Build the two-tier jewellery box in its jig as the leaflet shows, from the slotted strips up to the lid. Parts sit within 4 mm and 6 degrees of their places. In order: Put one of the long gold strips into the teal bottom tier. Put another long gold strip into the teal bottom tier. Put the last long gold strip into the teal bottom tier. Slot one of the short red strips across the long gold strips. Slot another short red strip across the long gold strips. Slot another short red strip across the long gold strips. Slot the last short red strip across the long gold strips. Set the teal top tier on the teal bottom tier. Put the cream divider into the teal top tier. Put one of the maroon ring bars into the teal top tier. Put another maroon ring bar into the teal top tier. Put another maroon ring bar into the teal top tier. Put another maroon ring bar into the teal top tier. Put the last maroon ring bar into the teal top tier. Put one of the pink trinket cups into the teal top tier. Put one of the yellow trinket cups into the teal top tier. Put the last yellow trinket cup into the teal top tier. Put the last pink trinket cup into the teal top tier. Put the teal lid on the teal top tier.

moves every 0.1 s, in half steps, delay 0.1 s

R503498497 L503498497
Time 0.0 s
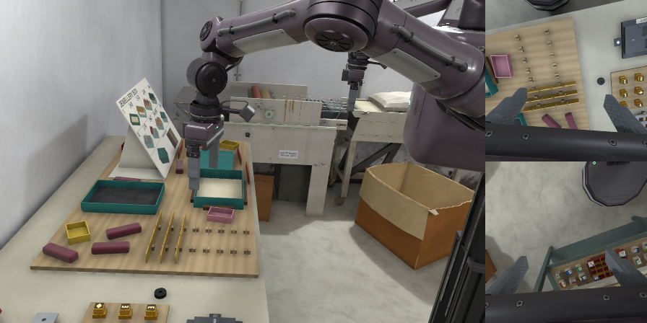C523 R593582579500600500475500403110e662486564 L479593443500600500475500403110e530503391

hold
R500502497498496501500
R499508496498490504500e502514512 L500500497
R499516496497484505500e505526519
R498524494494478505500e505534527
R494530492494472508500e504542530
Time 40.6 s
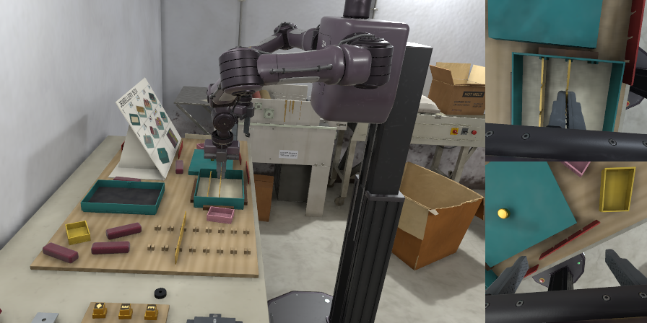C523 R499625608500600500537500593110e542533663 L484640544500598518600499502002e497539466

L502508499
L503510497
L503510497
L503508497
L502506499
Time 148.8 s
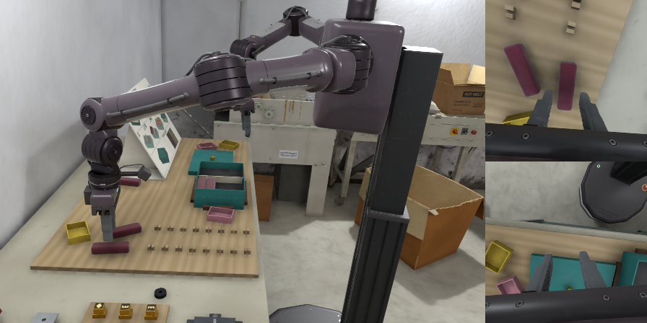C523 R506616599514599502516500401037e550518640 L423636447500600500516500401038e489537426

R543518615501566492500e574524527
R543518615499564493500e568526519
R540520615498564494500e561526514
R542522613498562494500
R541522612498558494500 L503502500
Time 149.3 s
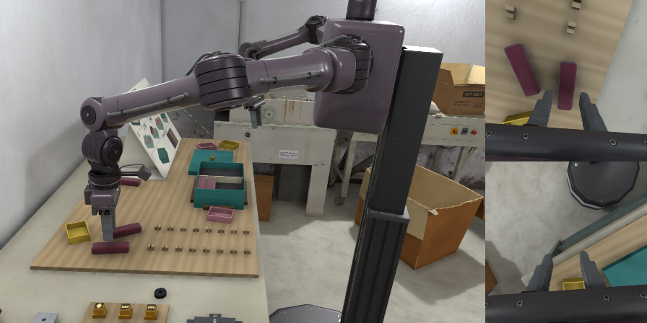C523 R517621632519598489453499412037e572525648 L423636447500600500516500401038e489537426

R539522613498556494500 L503516500
R539522613496552495500 L502528499
R538524612497548497500 L503530497
R538524612499544498500 L503528497
R535522606499536498500 L502518499
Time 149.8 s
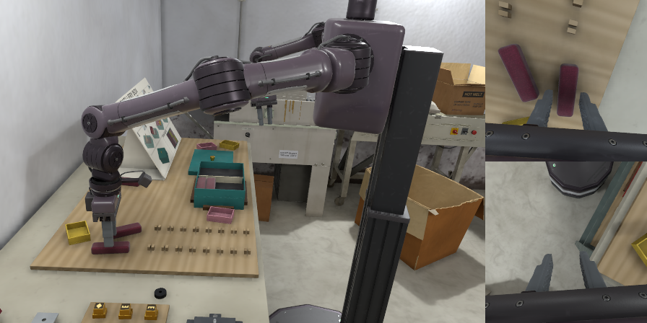C523 R528628664515596476415500448037e578530649 L424641447500600500516500401038e488540428

R533522600499528498500e426518492 L503508497500500500487
R528520584500516500500e420526485 L502504499
R522514565e426538483 L502504499
R514510535e450534484
R505508512e474518490
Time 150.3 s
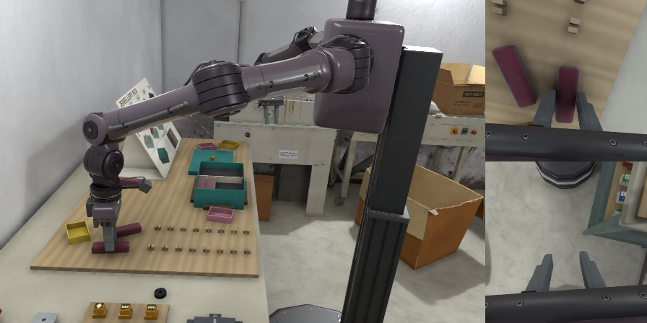C523 R537634689510595471405500468037e561536646 L423644447500600500516500401028e488541429

hold
L503500497500500500496
R502498496 L503500497
hold
hold
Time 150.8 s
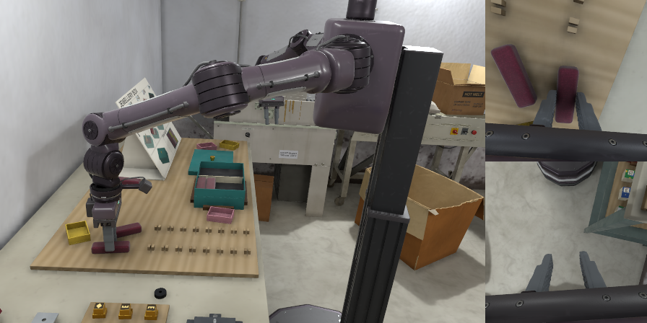C523 R537636691510596472405500468037e559538645 L424644447500600500516500401028e488541429

hold
R502496493
R502496490 L503502495
L502502493
hold
R501496494
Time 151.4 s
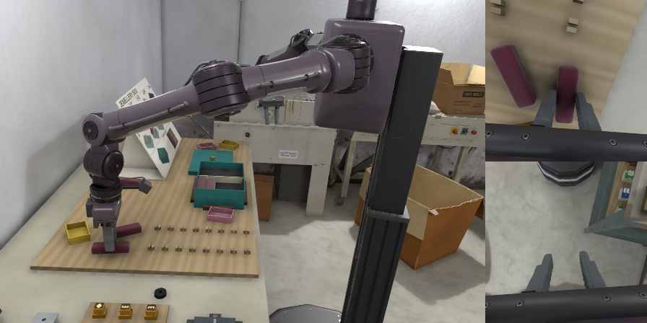C523 R537636690510596472405500468037e560538646 L424644447500600500516500401028e488541429

hold
L502500496
L503482497500502500500
L504460499500504500500
L520438517501514502500
